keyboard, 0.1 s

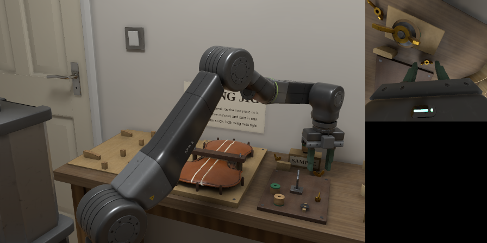R 420 479 990, 0 100 0, 100 0 4, 45. Base. Camera 507, 0 31 95, 100 1 0

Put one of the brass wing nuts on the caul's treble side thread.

> f5
